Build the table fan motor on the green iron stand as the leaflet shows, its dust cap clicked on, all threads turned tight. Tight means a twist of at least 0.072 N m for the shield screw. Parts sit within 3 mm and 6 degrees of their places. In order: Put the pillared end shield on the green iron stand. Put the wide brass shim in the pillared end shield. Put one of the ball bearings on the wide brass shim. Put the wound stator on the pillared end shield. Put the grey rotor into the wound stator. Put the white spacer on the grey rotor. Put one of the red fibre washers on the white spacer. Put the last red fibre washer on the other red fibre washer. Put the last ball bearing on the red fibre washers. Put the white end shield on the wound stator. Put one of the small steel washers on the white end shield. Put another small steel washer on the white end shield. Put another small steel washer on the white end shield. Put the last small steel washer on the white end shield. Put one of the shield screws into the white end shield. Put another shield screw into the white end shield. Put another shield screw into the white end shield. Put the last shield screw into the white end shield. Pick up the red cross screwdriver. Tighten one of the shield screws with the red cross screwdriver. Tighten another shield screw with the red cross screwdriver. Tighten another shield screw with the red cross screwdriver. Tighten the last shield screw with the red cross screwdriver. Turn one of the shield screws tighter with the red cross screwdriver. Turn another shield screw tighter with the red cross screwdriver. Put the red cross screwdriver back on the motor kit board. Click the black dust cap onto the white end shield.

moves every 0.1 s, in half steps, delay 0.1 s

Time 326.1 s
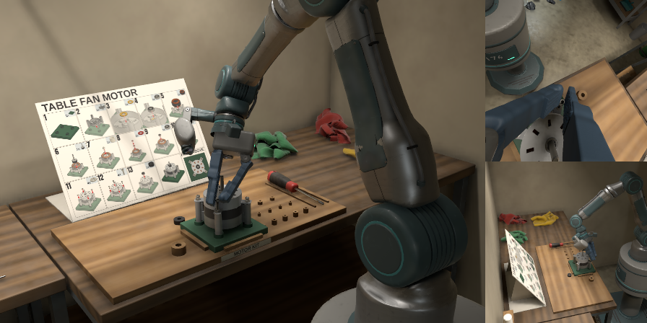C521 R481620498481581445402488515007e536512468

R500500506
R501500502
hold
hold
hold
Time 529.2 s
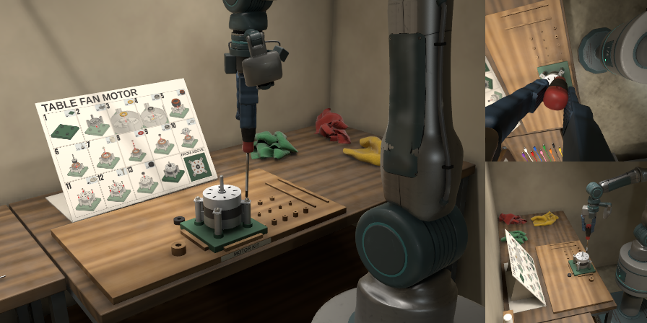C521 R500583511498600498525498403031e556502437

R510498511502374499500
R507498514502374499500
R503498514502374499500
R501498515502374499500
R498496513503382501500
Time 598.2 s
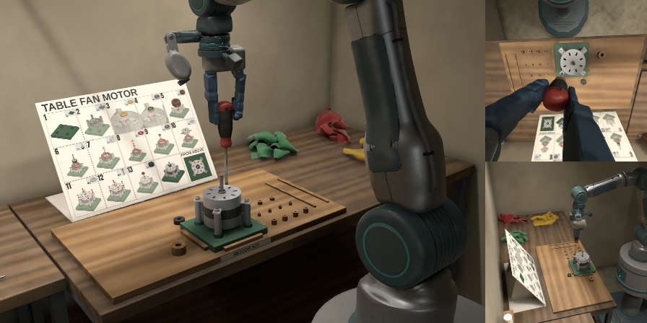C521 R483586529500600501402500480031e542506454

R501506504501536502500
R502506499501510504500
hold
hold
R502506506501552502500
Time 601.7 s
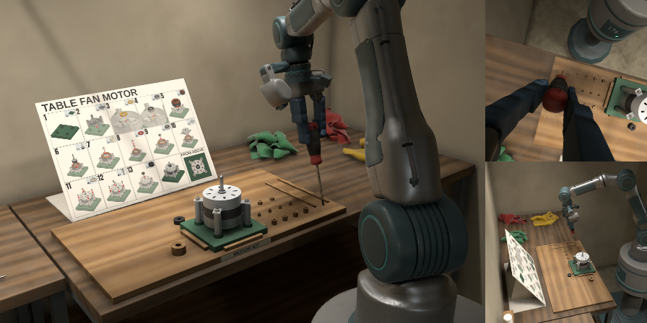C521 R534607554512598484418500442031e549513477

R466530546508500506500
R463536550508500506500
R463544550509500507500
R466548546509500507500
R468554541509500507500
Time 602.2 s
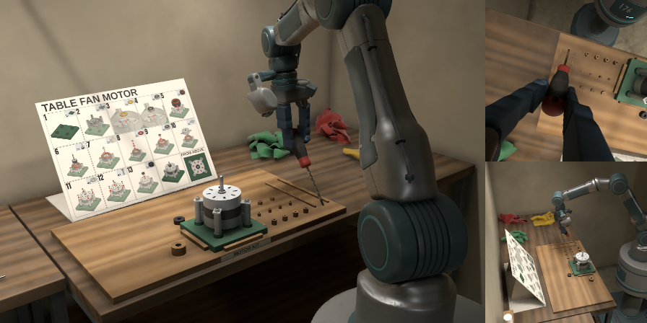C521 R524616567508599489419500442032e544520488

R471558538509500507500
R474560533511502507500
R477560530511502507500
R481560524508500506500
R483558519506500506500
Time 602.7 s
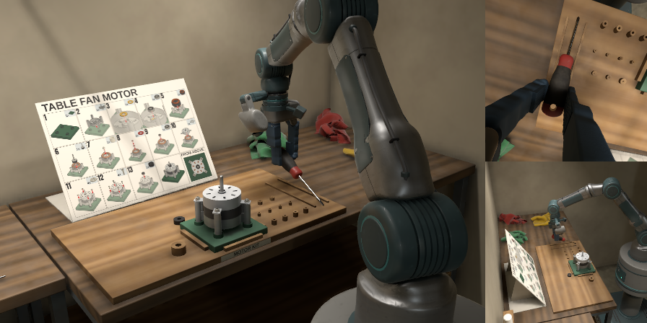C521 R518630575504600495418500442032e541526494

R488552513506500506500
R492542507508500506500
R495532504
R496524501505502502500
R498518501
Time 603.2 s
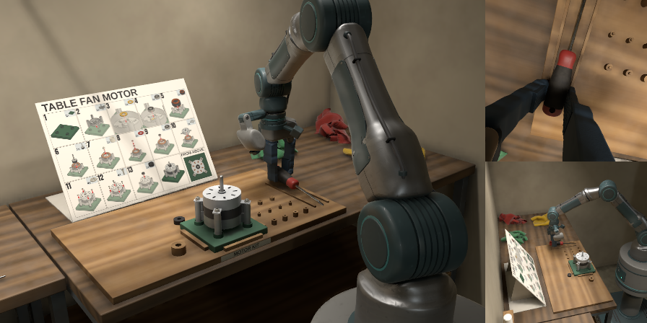C521 R516641578501600498419500442031e540530499

R498510501503500503500
R497504499
R499500498
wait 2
R499500498
R499502498
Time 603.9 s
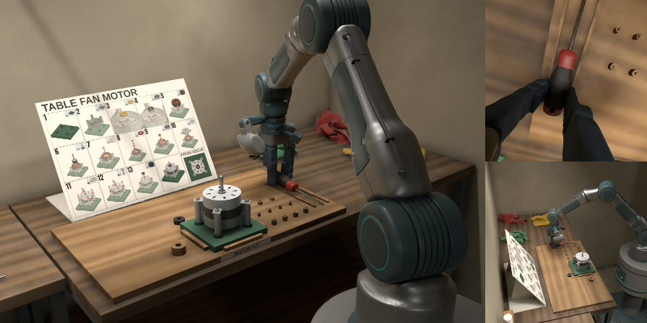C521 R516644579500600499418500442031e540531500

hold
hold
R499502498503500501513
hold
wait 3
R499502498500500500500
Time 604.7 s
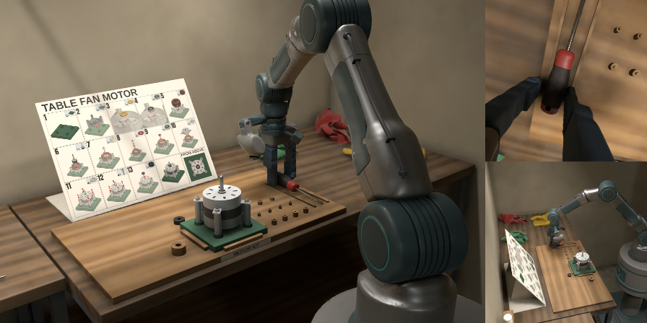C521 R516644579500600500418500442044e540531499

hold
hold
R499486498
R496468495500500500496
R483454483501498502500
R464452466499496503500
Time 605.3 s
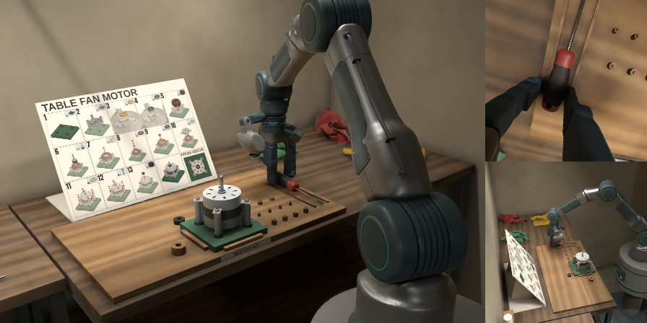C521 R516641579500600500418500442044e540530499

R442464444498492505500
R424480430496490506500
R417492422494488506500
R415494422492488507500
R415494424492488507500
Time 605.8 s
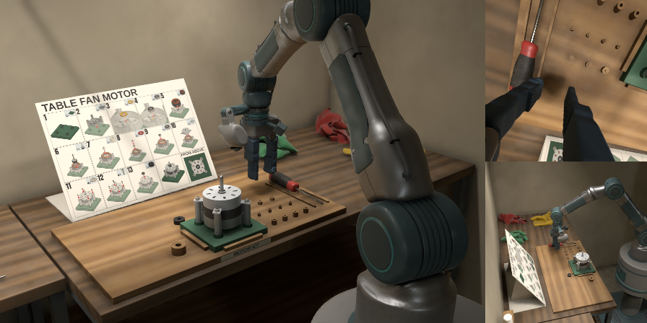C521 R501634565496600497423495437040e536524490

R415494424494488508500
R415496422494488508500
R417498422492488507500
R417498422492488507500
R417500423492488507500
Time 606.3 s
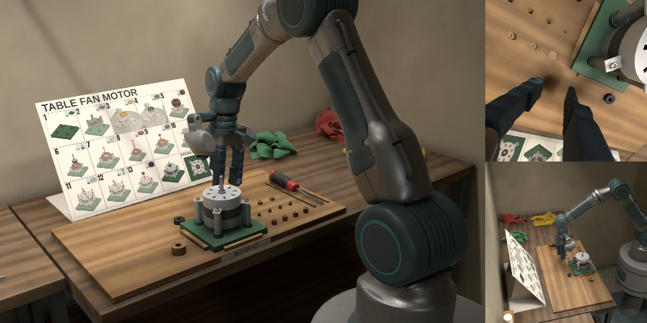C521 R480634546491599491430487430040e529521482

R420502425492490507500
R426504431492490507500
R442508444494492506500
R459508462496494506500
R480506480
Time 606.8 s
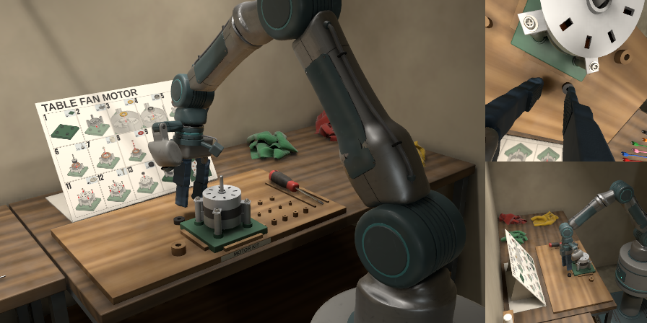C521 R461635529487598484438480425040e521521477

hold
hold
R503496501500500500500
hold
hold
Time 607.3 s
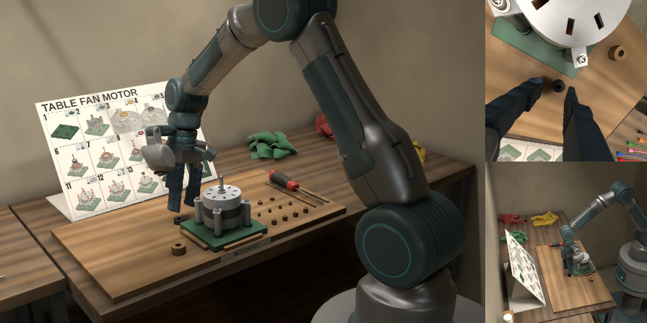C521 R458636526486598483439478424040e520521477

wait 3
R497516492500498500492
R496530489
R496534489
R501524496
R501516497
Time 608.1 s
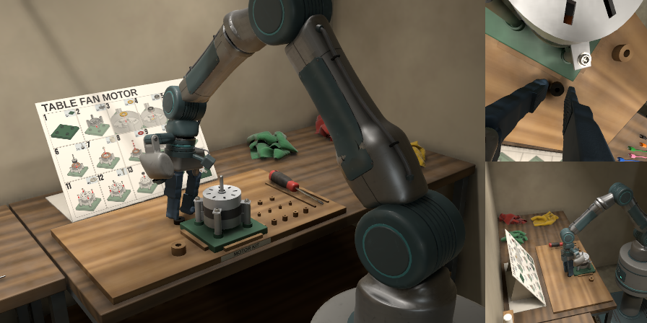C521 R457642525487598483439478424032e518523478

R502510499
hold
R502500499
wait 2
R501498497501500502486
hold
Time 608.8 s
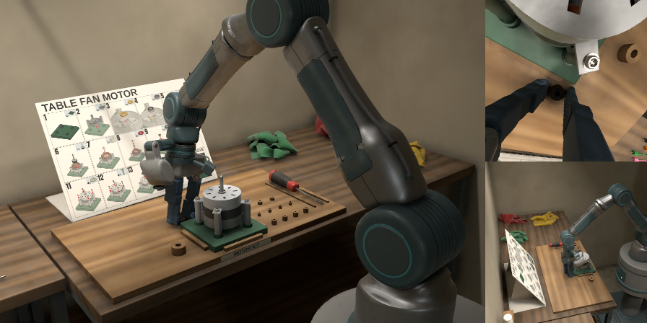C521 R457644525487598483439479423032e517524478

hold
R502498499500500500500
hold
hold
R502490499500500500492
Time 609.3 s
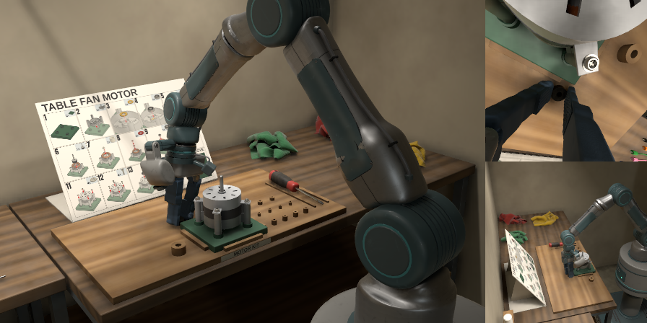C521 R457644525486598483440478423024e518524478

R502474499
R504450499
R508426497
R515408495
R526398489
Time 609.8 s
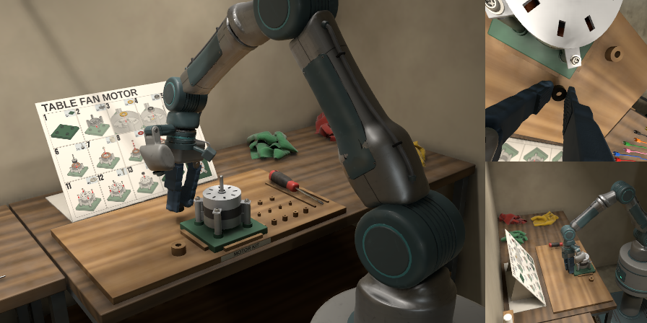C521 R458633524486598484440479423023e521521475

R539398484
R554404479
R567420474
R577440470
R575464471
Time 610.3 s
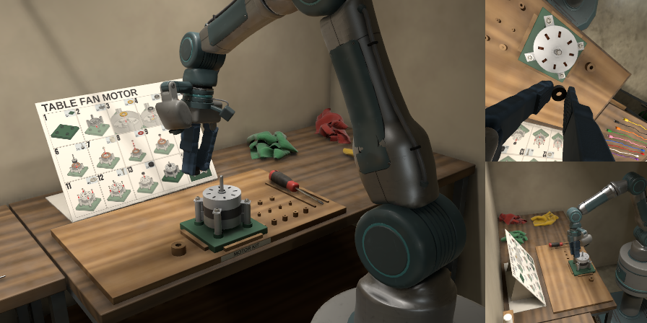C521 R470610520486598484440478423023e533511464

R560488476
R540502486
hold
R506500498
R501498497499500498500
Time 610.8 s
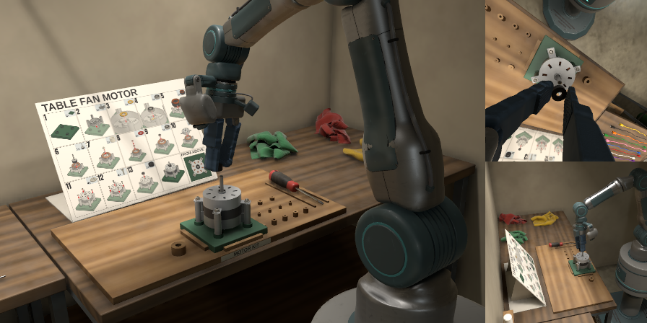C521 R480608516486598483440478423023e541506457

hold
hold
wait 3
R509500495
R516502490
R521504488
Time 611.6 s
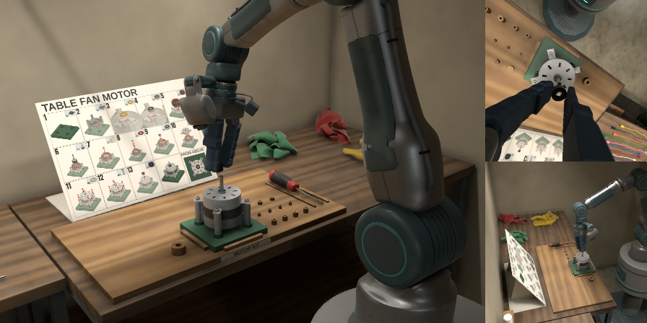C521 R481608515487598483439478423023e541506457

R519504489
R510510492
R499514496502500499500
R494514500
R496510499
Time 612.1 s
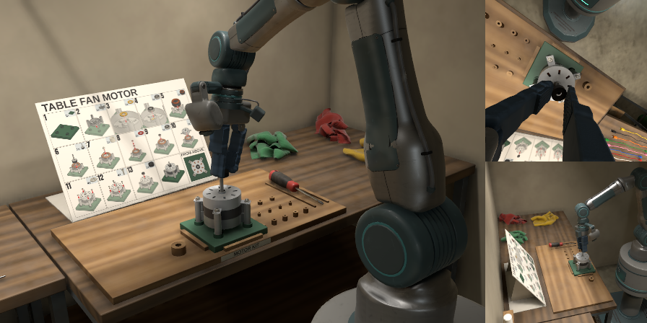C521 R483611514487598483439479423023e543506455

R500508500
R502506499
hold
R501500497
R501498497
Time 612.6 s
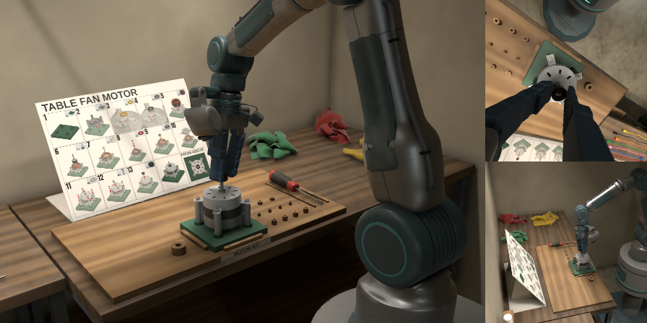C521 R483613514487598484439479423023e542506456

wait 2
R502514499
R502530499
R502534499
R502524499
R501510497
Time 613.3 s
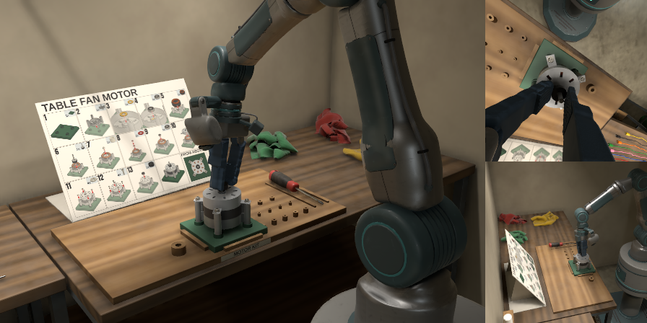C521 R483619514487598483439479423023e540507458

R501502497
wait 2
R501506497
R501512497
R501518497
R501522497
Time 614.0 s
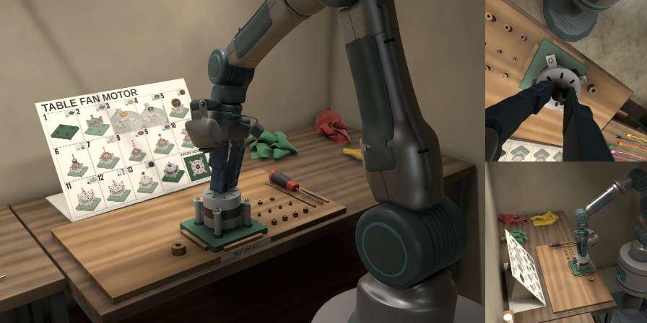C521 R483620514487598484439479423024e540507459

R501524497
R503522501
hold
hold
R503514501
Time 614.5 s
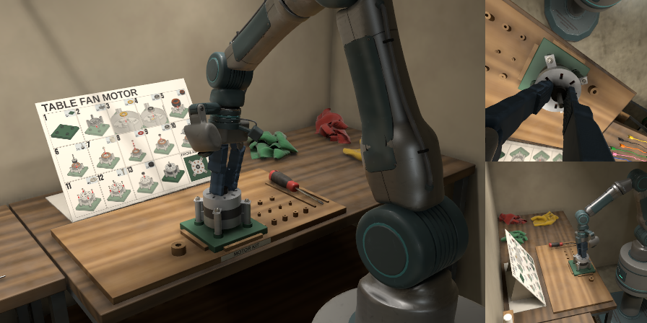C521 R483621514488598485439481423024e539508459

R503508501
R503502501
R503496501
R503494501
hold
hold
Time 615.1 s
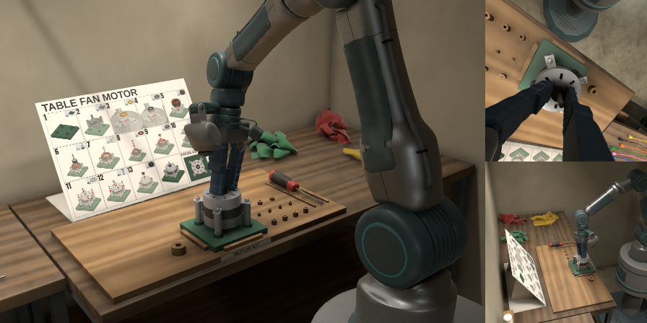C521 R483621514488598484439480423024e540508459

R502494499
hold
hold
R502494499
hold
hold
R502496499
R502498499
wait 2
R500498500500500500512
hold
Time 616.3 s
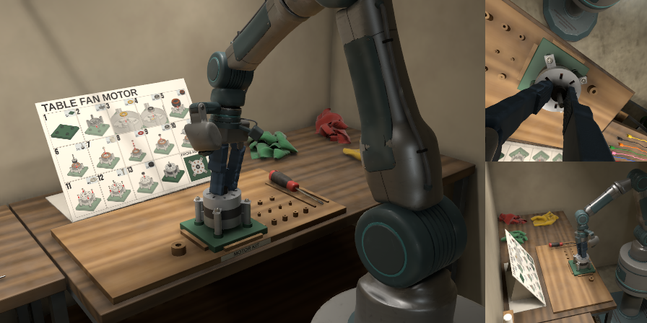C521 R483621514487598484439479423024e540507459

hold
hold
hold
hold
hold
hold
